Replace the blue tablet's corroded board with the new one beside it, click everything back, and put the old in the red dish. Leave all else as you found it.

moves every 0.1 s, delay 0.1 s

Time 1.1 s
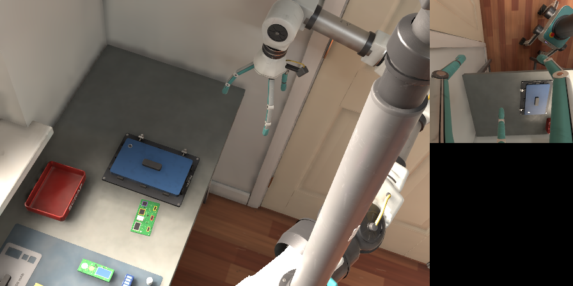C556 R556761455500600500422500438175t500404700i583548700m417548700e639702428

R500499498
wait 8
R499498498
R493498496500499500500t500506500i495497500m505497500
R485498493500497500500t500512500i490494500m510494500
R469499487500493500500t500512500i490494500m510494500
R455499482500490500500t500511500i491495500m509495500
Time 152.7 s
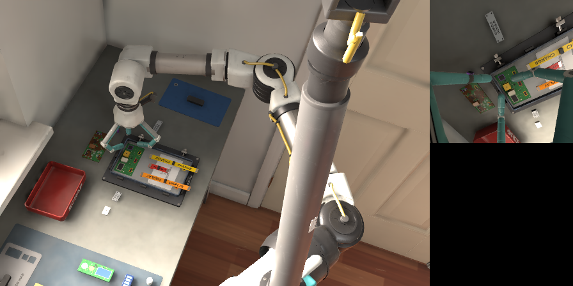C556 R469808445500600500520500402043t500472668i524514667m476514667e558723444

hold
R500496500500497500500
R499492502500493500500
R498484506500486500500
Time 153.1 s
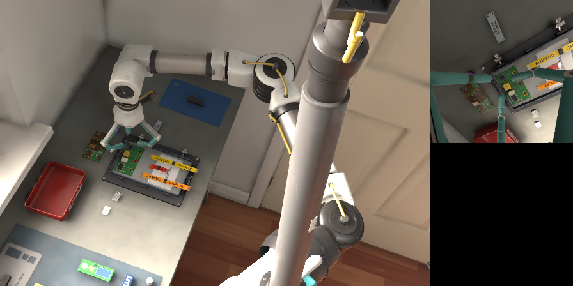C556 R469807446500600500523500403043t500472668i524514667m476514667e558723444

R498477509500479500500
R497474511500475500500
R498476512500474500500
R498482509500479500500
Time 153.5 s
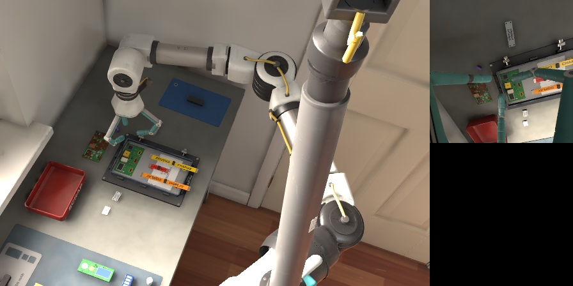C556 R468799449500600500548500412043t500472668i524514667m476514667e558721443

R499488506500486500500
R499494502500493500500
hold
hold
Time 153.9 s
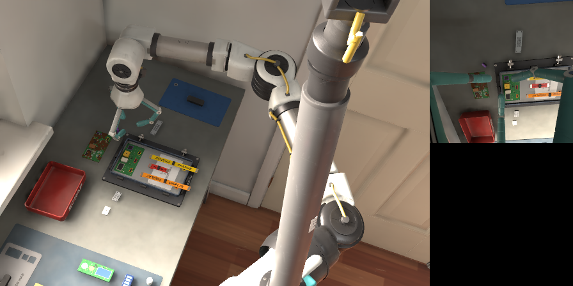C556 R468796451500600499559500419043t500472668i524514667m476514667e557720443

hold
R497503501501497500500t500503500i498499500m502499500
R492508505501494500500t500505500i496498500m504498500
R484518512500489500500t500505500m504498500
R477526518500485500500t500505500i496498500m504498500
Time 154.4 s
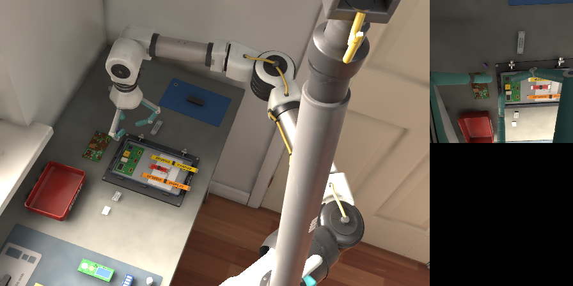C556 R467798452500600500562500421039t500475668i523513667m477513667e556721443

R476532519500484500500t500504500i496497500m504498500
R478532517501485500500t500502499i498498499m502499499
R485525511501490501500t500505498i495497498m505497498
R492518506t500501500i499500500m501500500
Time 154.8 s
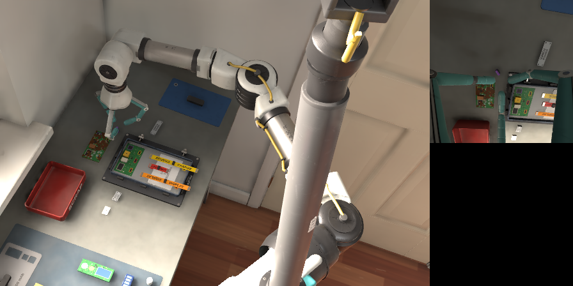C556 R458809459501600499576499435028t500480667i518510667m482511667e545729440

R497512502501498501500t500503499i497499499m503498499
R499510499t500498501i501501501m499500501
R499508498m499500501
R500505498
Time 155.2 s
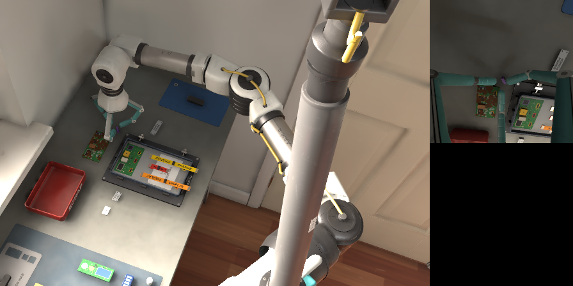C556 R457814460500600500578500437023t500482666i516509666m484509666e544731439

R498502498
R496500497
R494500496
R494499496
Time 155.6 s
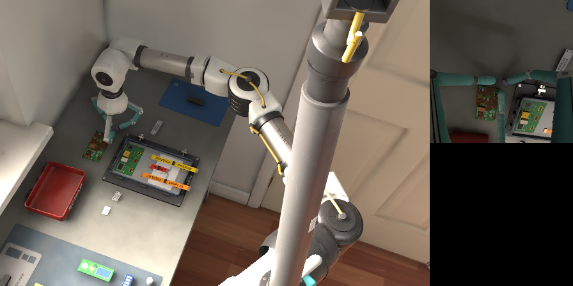C556 R456816460500600500578500437025t500481667i517510667m483510667e543732439

R495499497
R496498497
R496499497
R497498497
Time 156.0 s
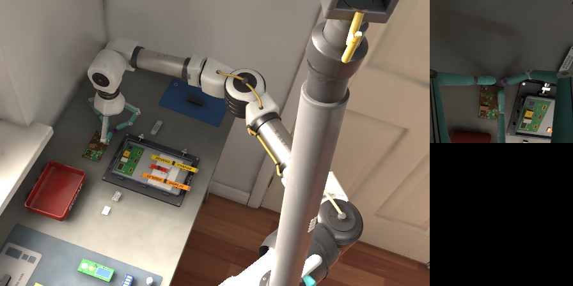C556 R454816459500600500578500437025t500481667i517510667m483510667e542732438

R499495498
R502491499
R506487500500499500500
R508486500
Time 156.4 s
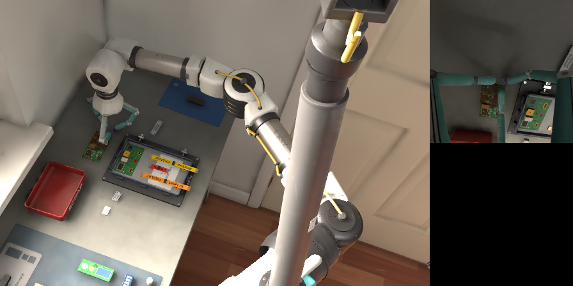C556 R454815459500600500578500437025t500481667i517510667m483510667e541732438

R507489500500498500500
hold
hold
hold
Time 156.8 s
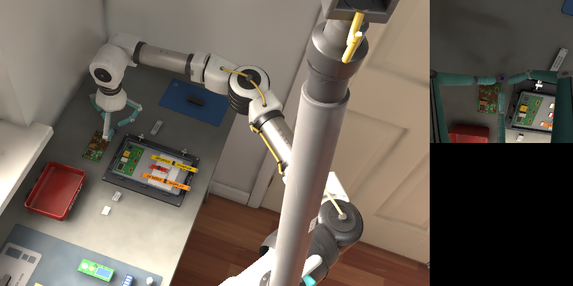C556 R456811460499600500579500439025t500481667i517510667m483510667e544730439

R501500499495502502500t500502500i498499500m502499500
R503501500491503504500t500501500i499499500
R503505501491503504500t500504498i496497498m505497498
R502507500495501502500t500500501i500500501m500500501
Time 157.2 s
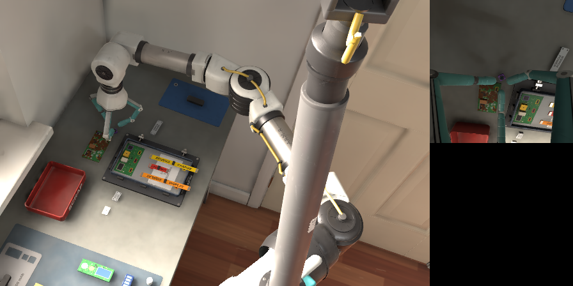C556 R456812459497600493578498437022t500482667i515509667m485509667e545732440

R500510498t500502499i498499499m502499499
R500511498t500500501i499500501m500500501
R500510499t500501499m502499499
R500508499t500503499i496498499m505497498
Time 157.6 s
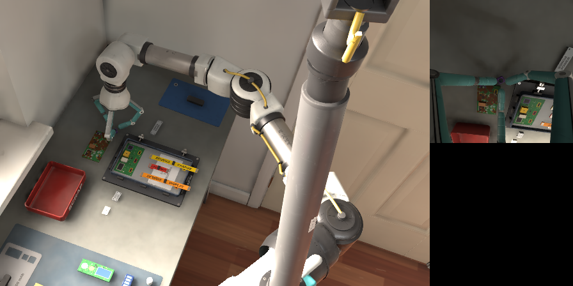C556 R456815459496599491578497437019t500484666i514508666m487508667e545734440

R500505499t500500501i500499500m501500500
R500503498t500502499i497498498m503499499
Rt500499501i502501501m497502502
Rt500500501
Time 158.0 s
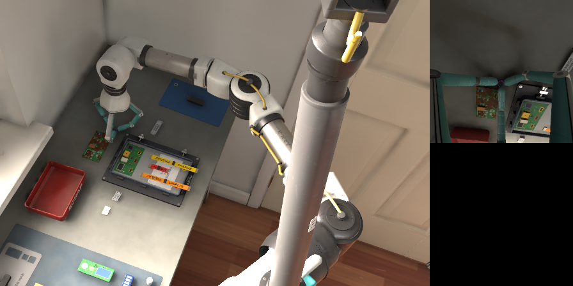C556 R456817459496599491577497437014t500485667i512506666m489506666e545736440

hold
Rm498501501
hold
hold
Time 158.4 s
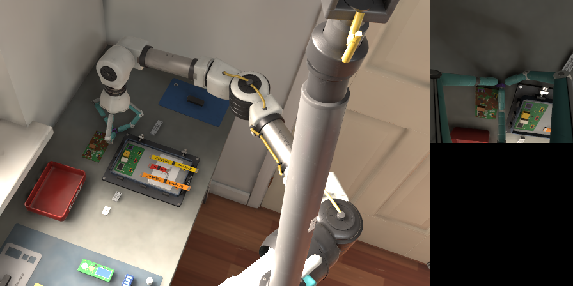C556 R456818459496599491578497437017t500485668i513507667m487508667e545736440

Rt500504500i497498501m503498500
Rt500505500i496498501m504497500
Rt500505500i496498500m504497500
Rt500501500i499500500m501500500
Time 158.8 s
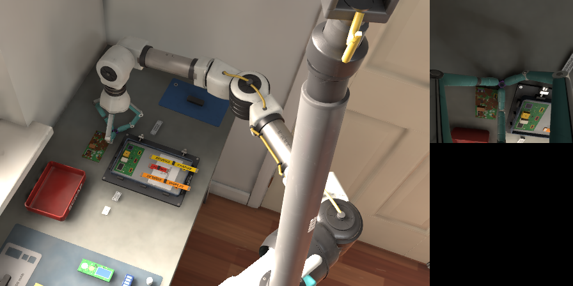C556 R456818459496599491577497437012t500488668i511506668m488507668e545736440

Rt500502498i497498497m504498497
Rt500504497i495497496m506497496
Ri495497497
R501498499t500504498i495497498m506496497
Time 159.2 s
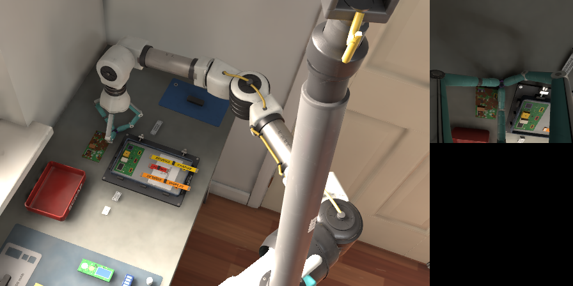C556 R456818459496599491577497437011t500489667i510506667m489507668e545736440

R501497499i494497497m507496496
R500494499t500505497i493496497m507495496
R500491498t500506497i492496496m508495495
R500490498
